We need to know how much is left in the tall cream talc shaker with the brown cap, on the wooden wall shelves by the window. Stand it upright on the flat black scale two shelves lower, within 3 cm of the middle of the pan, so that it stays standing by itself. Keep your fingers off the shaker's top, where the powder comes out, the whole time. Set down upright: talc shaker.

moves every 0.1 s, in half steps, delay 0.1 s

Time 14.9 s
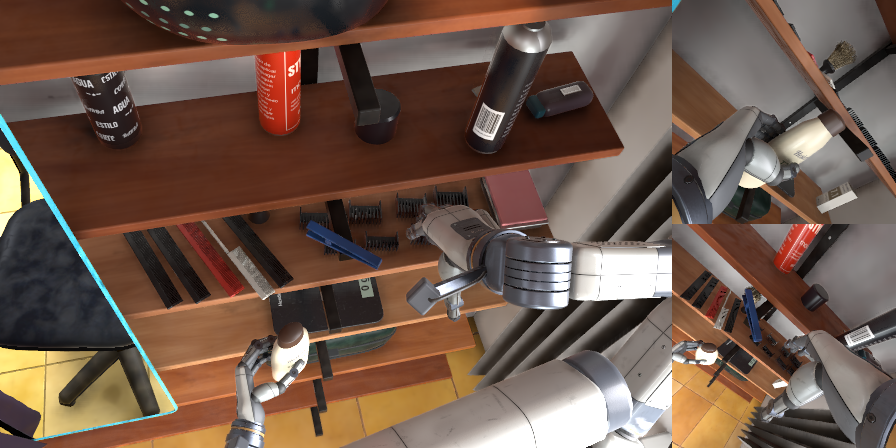C560 R542675336500600501467499595096t515488623i521606624m504606625r487607622l472604602e615649322 L494776342575501566566503425040t515483624i520427625m504427625r487428621l472430609e478756230

L511520544500496500500
L513526561500496500500
L518530574500496500500
L520530581500494500500
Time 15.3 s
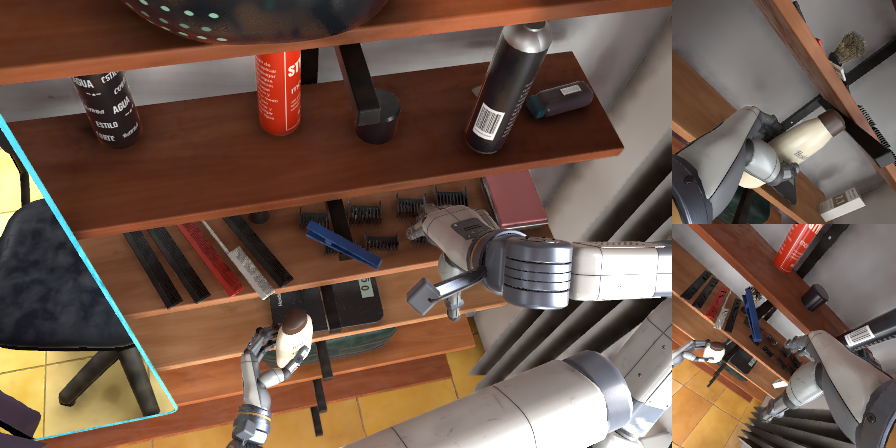C560 R542675336500600501467499595096t515488623i521606624m504606625r487607622l472604602e615649322 L496780351573501568568503427040t515483624i520428625m504427625r487428621l472430609e481759239

L522526581
L522520581498496501500
L521512582498494501500
L521506580500494500500
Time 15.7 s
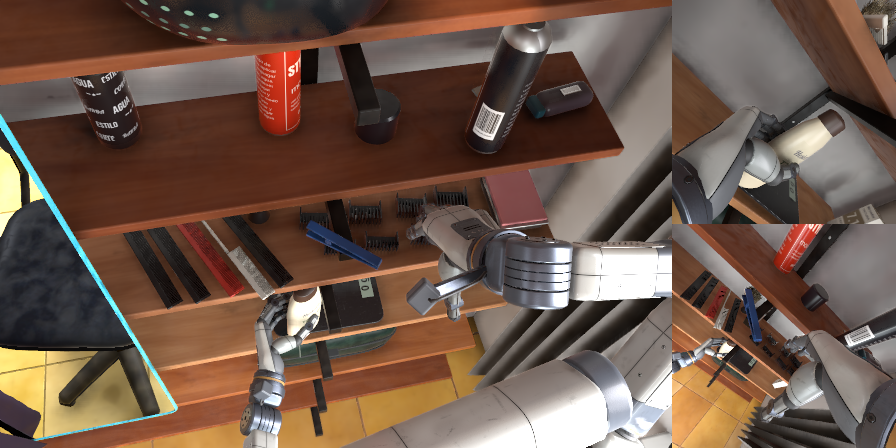C560 R542675336500600501467499595096t515488623i521606624m504606625r487607622l472604602e615649322 L501786369571501570570503429040t515483624i520428625m504427625r487428621l472430609e488762257

L520506569500496500500
L516506558498496501500
L510506543498496501500
L508504530e502486540
